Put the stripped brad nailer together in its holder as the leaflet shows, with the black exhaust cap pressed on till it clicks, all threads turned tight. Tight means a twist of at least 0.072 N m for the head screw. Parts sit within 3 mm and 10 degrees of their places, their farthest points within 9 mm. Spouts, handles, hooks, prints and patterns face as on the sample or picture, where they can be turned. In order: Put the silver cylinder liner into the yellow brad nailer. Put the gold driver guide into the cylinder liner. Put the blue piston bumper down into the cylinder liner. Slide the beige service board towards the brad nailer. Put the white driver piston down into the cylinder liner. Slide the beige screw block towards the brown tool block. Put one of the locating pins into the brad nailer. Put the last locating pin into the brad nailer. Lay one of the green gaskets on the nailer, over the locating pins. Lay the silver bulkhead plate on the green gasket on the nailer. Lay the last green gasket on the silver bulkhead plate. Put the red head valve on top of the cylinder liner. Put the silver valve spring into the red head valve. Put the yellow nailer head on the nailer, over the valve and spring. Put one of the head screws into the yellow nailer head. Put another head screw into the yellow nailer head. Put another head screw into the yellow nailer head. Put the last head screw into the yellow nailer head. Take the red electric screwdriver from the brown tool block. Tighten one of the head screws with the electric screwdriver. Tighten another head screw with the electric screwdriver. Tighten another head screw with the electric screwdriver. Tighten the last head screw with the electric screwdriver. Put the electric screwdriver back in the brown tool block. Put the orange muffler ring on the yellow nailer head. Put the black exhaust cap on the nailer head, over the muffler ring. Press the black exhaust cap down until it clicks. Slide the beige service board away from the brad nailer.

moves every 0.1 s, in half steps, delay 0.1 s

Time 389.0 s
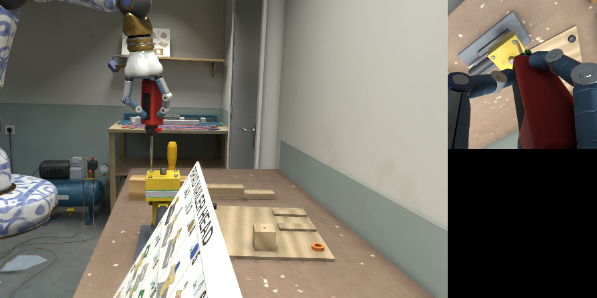C510 R454521472510599514582484555032t500484642i531499644m483518644e362451479

hold
Rt500517490i460496480m527477478
R498492498i460497481m527477479
R504478492500506500500
R519472483500520500500
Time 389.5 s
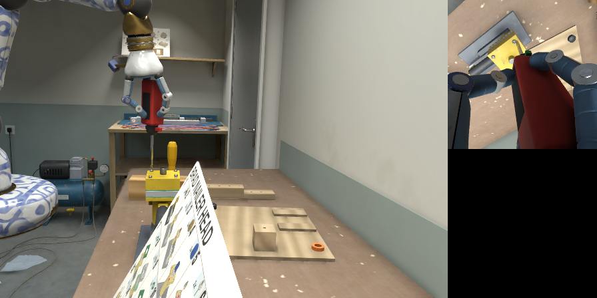C510 R454520472510599514582484555032t500484642i530501644m482517644e362451479

R537474470500542500500
R550484460500558498500e593538524
R554492456500566498500i460497481m528477478e599544524
R546504462500554498500e593542518
R531518473500532498500
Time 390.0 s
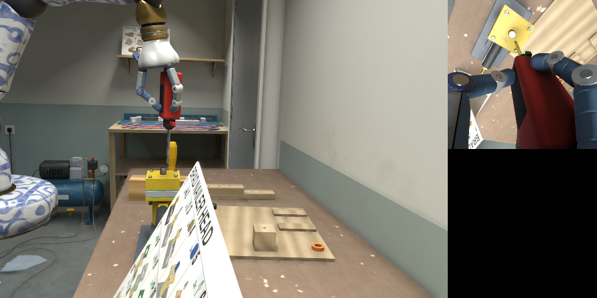C510 R466516463515599509598484515031t500484642i529503645m480516645e372454482

R513520485500514498500i461494480m532479477
R500510494i462491478m535480475
Rt499518489i462489478m537482474
hold
hold
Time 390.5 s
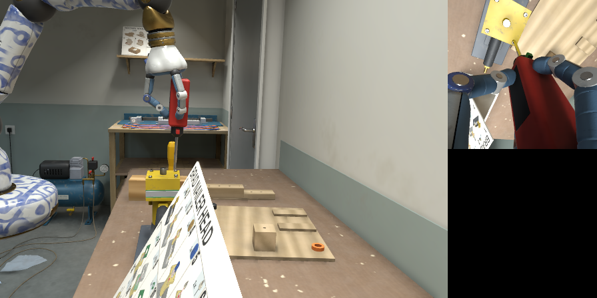C510 R470519460516598508599484506031t500484642i527506645m477513645e377456482

Rt499518489i462489478m537482474
hold
R494496500
Rt499518489m537482474
hold
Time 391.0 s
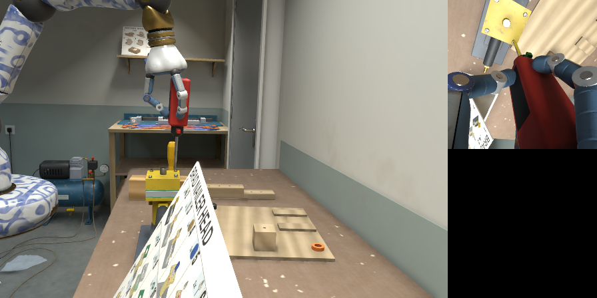C510 R470519460516598508598484506031t500484641i528504645m478515645e377456482

Rt499517489
Rt499517490
R494498500498502498500t499517490
R490502500496502494500t499517490i460491478m536479473
R486506501495500488500t499517490i460492478
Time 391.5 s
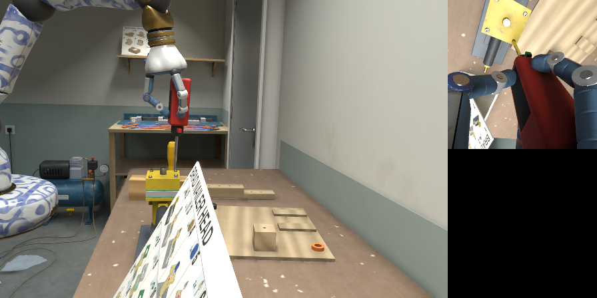C510 R469519460517598506598482505031t500485641i529503645m480517645e376456482

R488506501t499516490
R492504500t499516491
R498506498t499516491i460493479
R496506498t499516491
R494506500t499516491
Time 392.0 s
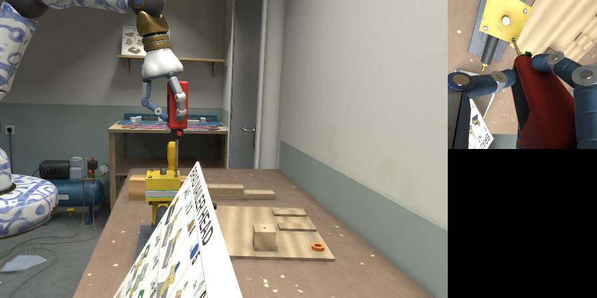C510 R469521460521598505598479506031t500485641i529503644m480517644e373454482

R494510500t499515491i460494479m535478472
R496514500t498515491
R496514500t498515491
R498514500t498515491m535476472
Rt498515492i459494479
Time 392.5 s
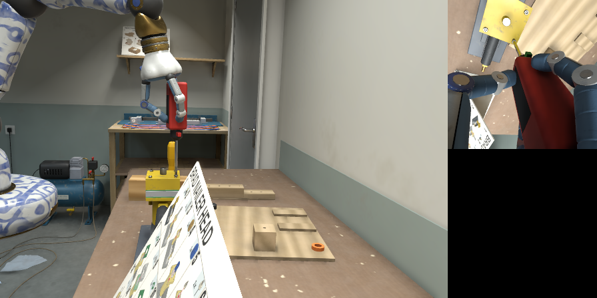C510 R469522460522597505597478506031t500486641i530503644m481518644e373454482

R498514500t498515492i459495479
Rt498515492
R498514500498500500500t498515492m534475472
Rt498515492
Rt498515492
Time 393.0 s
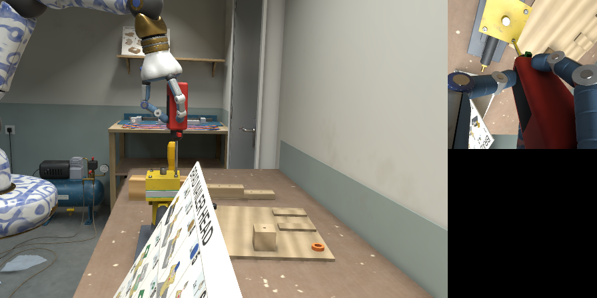C510 R469522460522597505597478506031t500486641i530503644m481518644e372454482

R496516500t498515491i459496479
Rt498515491m534475471
Rt498515492m534475472
Rt498514492
R498514500t498514492i458497480
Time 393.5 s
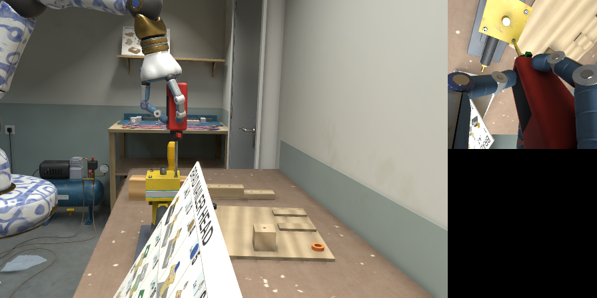C510 R469523460522597505597478506031t500486641i530503644m481518644e372454482

Rt498514492
R498514500t498514492
Rt498514492
Rt498514492m533475472
Rt498514492
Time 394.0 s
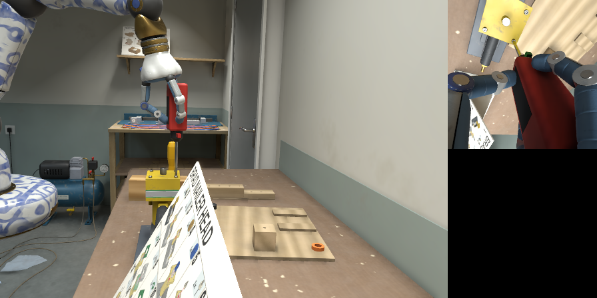C510 R469523460522597505597478506031t500486641i529503644m481518644e372454482

Rt498514492i458498480
Rt498514492m534475472
Rt498514493
Rt498513493m534473471
Rt498513494i458502482m534469467
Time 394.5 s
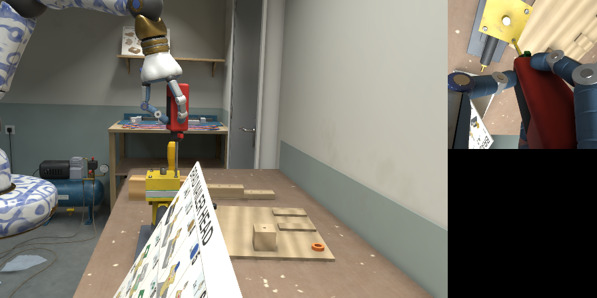C510 R469523460522597505597478507031t500487640i530500643m485523643e373454482

Rt499512494i457504483m532465467
Rt499511494i457506483m529465470
Rt499511494i457507483m526466474
Rt499511494i457508484m525465474
Rt499510494i458509484m526464472
R496514502t499510494i458510484m527463470
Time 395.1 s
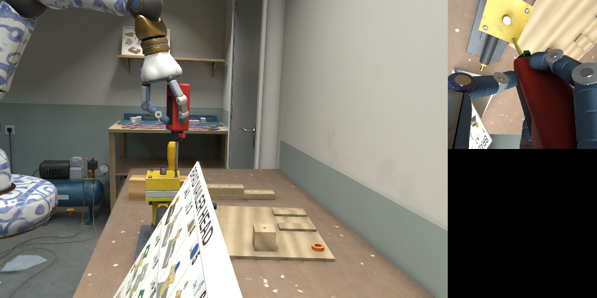C510 R469523460522597505597477508031t500487640i530499643m485523643e372454482

Rt499510494i457511484
R496514502t499511494m528462468
Rt499511494i456512483
hold
Rt499512494i456513484m527461469
R496514502500504502500
R498510500500494502500t499512494m526460468
R498504500500482502500
R498502498500472502500t499513493i456514484m528461466
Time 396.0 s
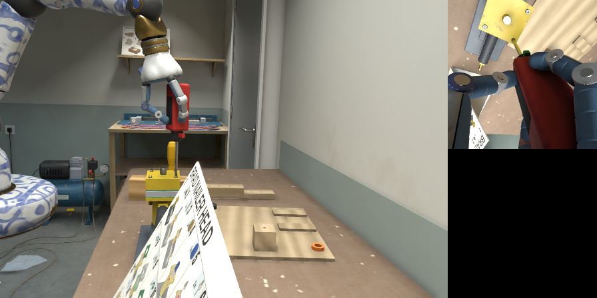C510 R469523460522597506596477513031t500486640i530500643m483520644e372454482

R496502496500468502500
R496500496500470502500t499514492i457512483m529465468
R496500496500472500500t499515492i457510483m529467470
R498500494500474500500m529469471
R498498496502474500500t499516491i459506482m533471469
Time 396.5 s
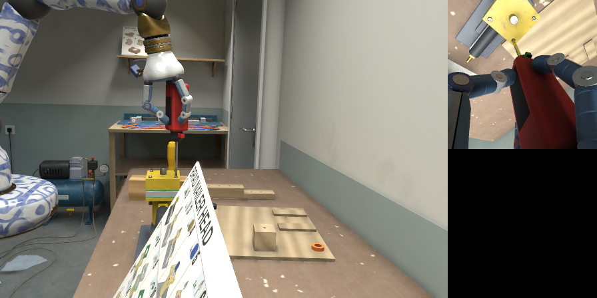C510 R469522460518598512588478543031t500484642i527506645m476511644e376456479

R500496496502476500500t499516491i460504482m536472466
R498494496500480498500t499515491i462501482m539477466
R496494498500490498500t499515492i463499482m539479468
Rt498514492i464497482m539481469
Rt498514492i465495482m540483470
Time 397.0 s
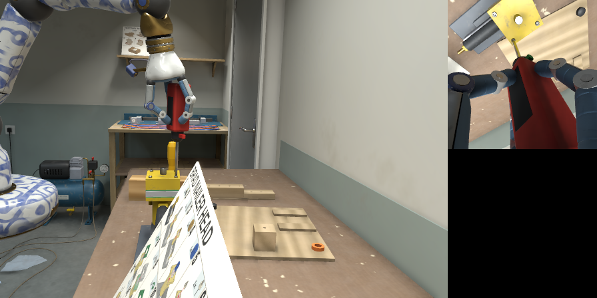C510 R470522459516598515580478557030t500485642i525510645m474506644e378456478

R496494498500502500500t498514492i465494482m540484470
Rt498514492i466493482m540485470
Rt498514492i466492482m541486470
R494494500t498514492m541487471
R494494500500496498500t498513492i467491482m541488472
R494494500500490498500t498513493i467490482m541489473
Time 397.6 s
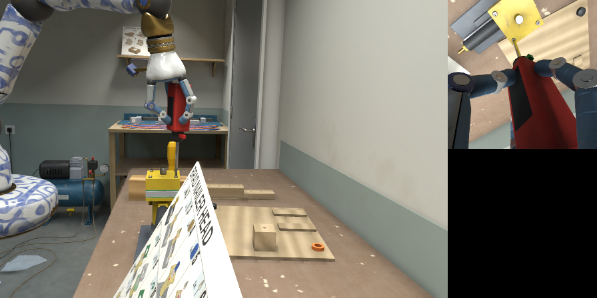C510 R470522459515598515580479556030t500485642i525509645m474507644e378457478

R494496498500488500500t497513493i467489482m541490473
R496500498500486500500t497513493i466488481m542490472
R498500498500486500500t497513492i465488480m542490471
R496496500500486500500t497513492
Rt497513493
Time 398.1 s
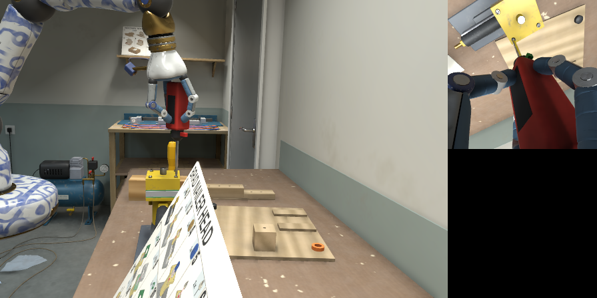C510 R470521459514598517573478565030t500485641i528506645m477511644e379457477

Rt497512493m539484470
Rt497512494i461495481m538482470
Rt497511494i460496481
R496498500t497511494
R496486508t497511494m536482472
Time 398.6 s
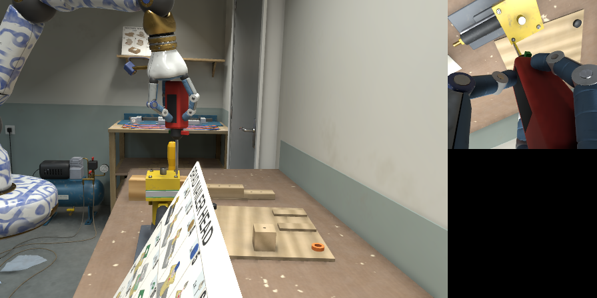C510 R470521459513598517571479567030t500486641i530502644m480516644e380458476

R495474522500502498500t497511494i461497481
R498476554500510498500t497510494
R500488584500516500500t497510494
R503502606500522500500t498510495i461498482
R501514612502524500500t498510494i460498481m537481471
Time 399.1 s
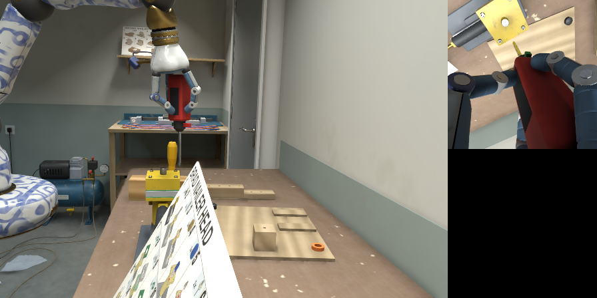C510 R471518469514598516575479563030t500486641i530502644m480516644e377456480

R499520614502528498500t498510495e528520555
R495524612500530498500t498510495m536482473
R487526616500532498500t498510495
R477526611500532500500t498510495
R465526607502532500500t498509495i460499482m535483474
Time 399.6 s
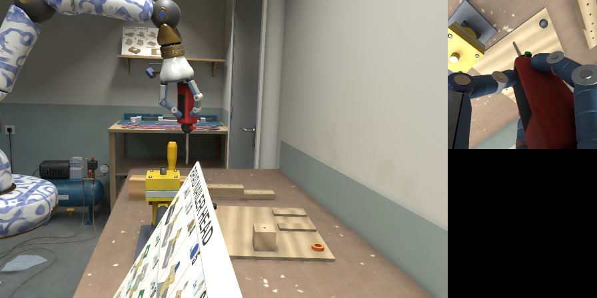C510 R472523498518598512588478543030t500486641i530502645m480516644e373456490

R453528604502534498500t498509495m534483475
R440528600500534498500t498508495i461500482
R430526593500534500500t498508496
R422526585502532500500t498508496
R417526578502530500500t498508496m536483473
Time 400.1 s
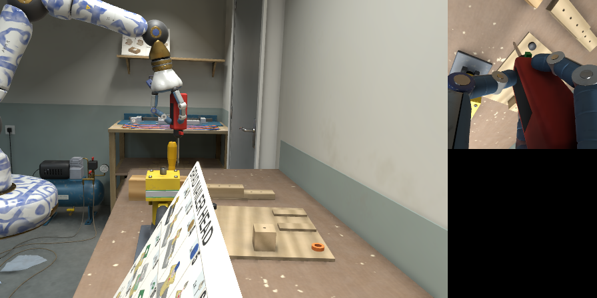C510 R460531524521598506596478515030t500486641i529503645m480516644e364454498

R411526574500530500500t498508496i460499482m536483474
R409530574500528500500t498508496i460500482m535484475
R413532568500524500500t498508496
R421534561500520500500t498508496
R444532542500514500500t498508496m534484476
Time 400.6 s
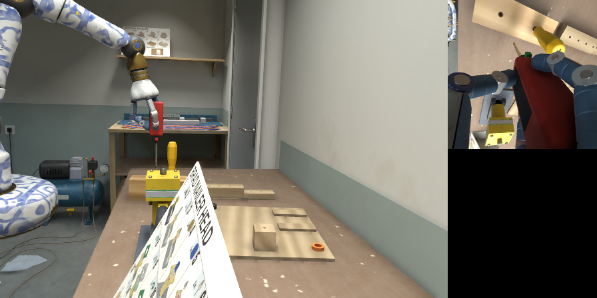C510 R440539544522597500597478491030t500486641i529503645m480516644e355452500

R465530523t498507496
R482518507t498507496
Rt498507496m535484475
Rt498507496
Rt498508496m536484474
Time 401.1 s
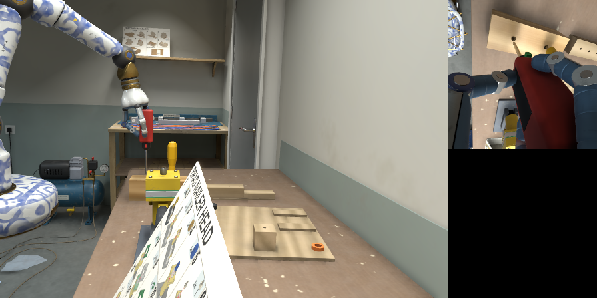C510 R432545550522598499596478486031t500486641i529503645m480516644e353453503

Rt498508496
Rt498508496i459500481
R496502500t498508496e519516535
R494510498502504498500t498507496e518518537
R492518500502506498500t498507496m535484475
R494522498502508498500t498507497i459501481
R494532498502510498500t498507497m536484474
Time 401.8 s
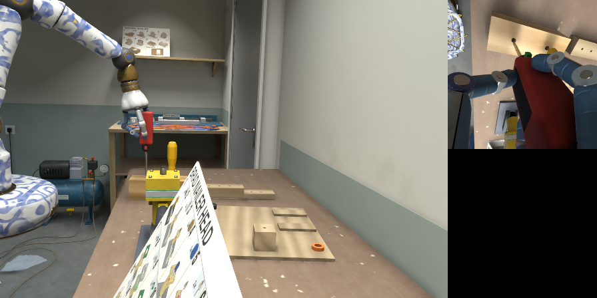C510 R432548550522597500596478483031t500486641i529503645m480516644e352454505

R494542498504512498500t498507497
R494550498504510498500t498507496m535485475
R494568498502508500500t500514492i461491478m529478481
R498580500t500512493i460491478m529473480
R500568502t500512493m528470479
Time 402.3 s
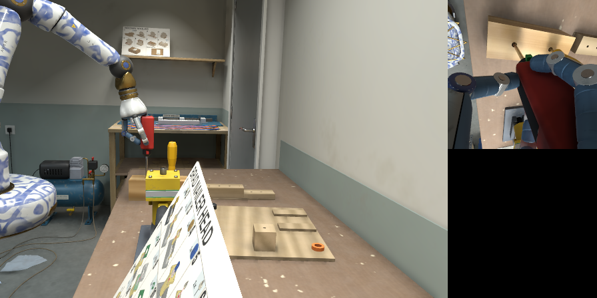C510 R431555549524597501594477475030t500489639i528500642m483525642e353455508

R494520498t500514491m531474478
R494506498t500515490i462495479m532476478
hold
Rm532476478
hold
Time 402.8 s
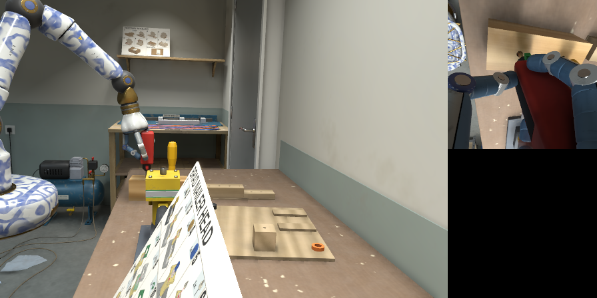C510 R432565550523597500594478474030t500488640i527499643m481521643e355457512

R496498502t500508496i480495491m518487492
Rt500500501i499500500m500499500
Rt500499500i501501500m499500500
Rt500499500i501502500m498500500
Rt500498499i501502500m499500500
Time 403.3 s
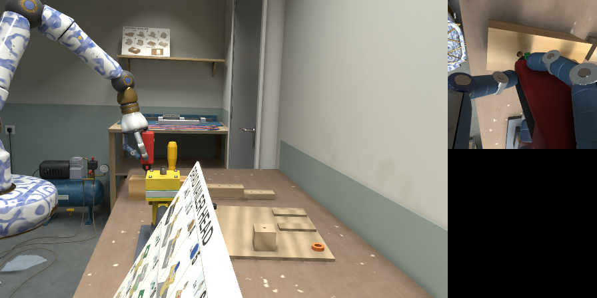C510 R432565550523597500594478474033t500486641i529498643m480522644e355457512

Rt500498500i501502500m499501500
Rt500484503i507509501m490502501
Rt500475505i512518503m481504502
R494500498t500477505i510518503m483502502
Rt500486503i504514502m490500501
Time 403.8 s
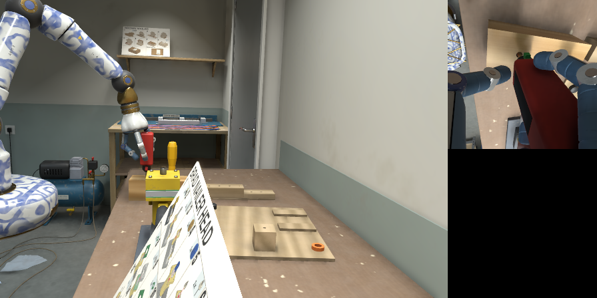C510 R432565550523597500594478474052t500472644i535507644m471524645e355457512

Rt500494501i499508500m498498500
Rt500497500i498504500m501498500
Rt500498500
Ri499502500
hold
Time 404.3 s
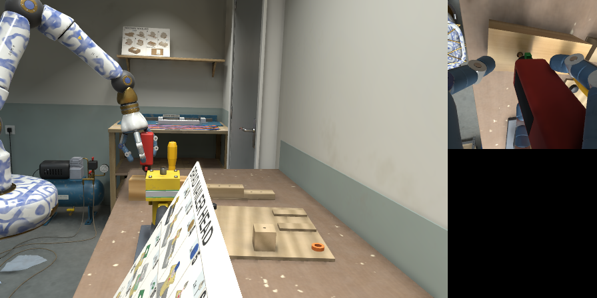C510 R432565550523597501594478474072t500457646i538521646m462523646e355457512

hold
R496486500t500494500i504504500m495502500
R496470500i505505500
R494448500
R494432500i502501500
R494420500i500499500
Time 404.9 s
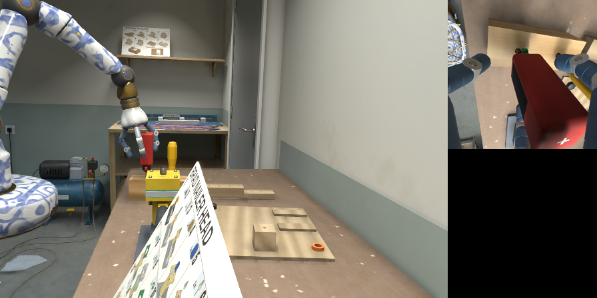C510 R432559550523597501594478474082t500451646i542526646m458524646e354456509

R494412498
R494412500
R494420500
R494440500
R494458500
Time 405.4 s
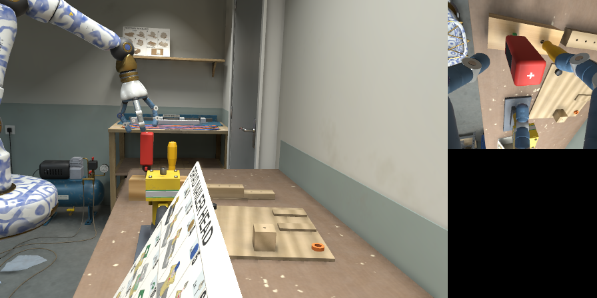C510 R432536550523597501594478474083t500451646i542525646m457525646e351452499

R494480500
hold
hold
R496500498
hold
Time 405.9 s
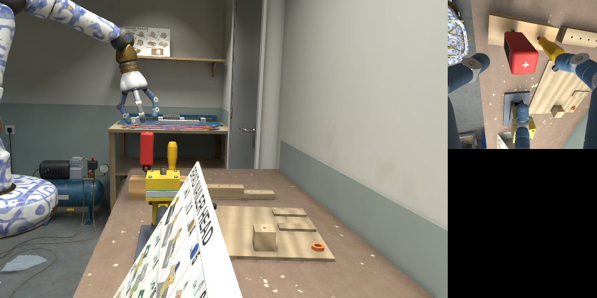C510 R432532550523597500594478474083t500451646i542525646m457525646e350451498

B502497500
B507489500
R494500498 B514478499
B522466499
B528457499
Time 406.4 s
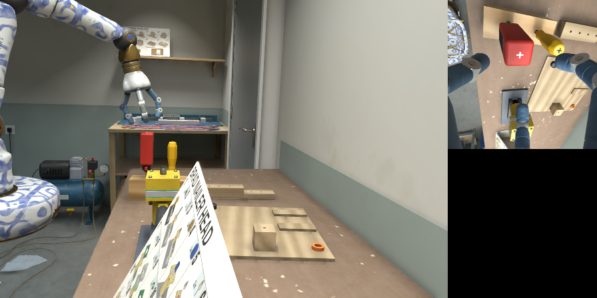C510 R438532543523597500594477474083t500451646i542525646m457525646e357451491

B533450499
B534447499
B535446499
B533448499
B529454498
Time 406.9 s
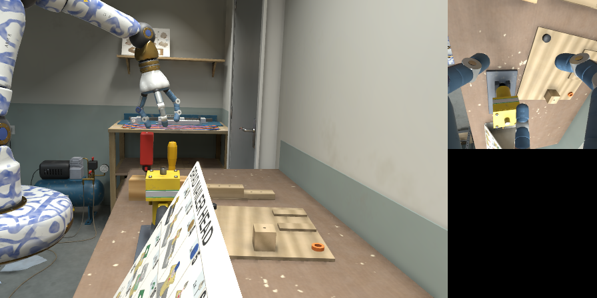C510 R455530517525597501594476474083t500451646i542525646m457525646e379452469

B524463498
R514508505 B519473499
B510485500
hold
hold
